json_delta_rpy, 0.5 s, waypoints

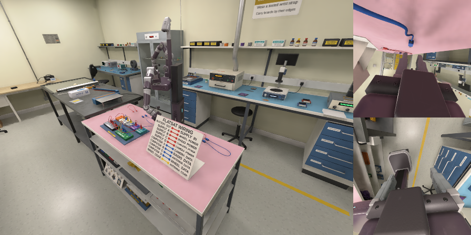R 308 -273 312, 0 0 -100, 0 -100 0, 94. L -242 645 61, -82 5 -57, -7 -100 2, 26. Base. Camera -807 1750 773, 32 -82 -47, -94 -35 -3

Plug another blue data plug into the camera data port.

{"right": {"position": {"x": -0.2, "y": 0.4, "z": 0.1}, "rotation": {"roll": 0.1, "pitch": 0.0, "yaw": 0.0}}, "left": {"position": {"x": -28.9, "y": 9.4, "z": -33.3}, "rotation": {"roll": 0.4, "pitch": -0.1, "yaw": -0.4}}, "base": {"forward": 0.2, "left": -0.1, "turn_left": 0.0}}
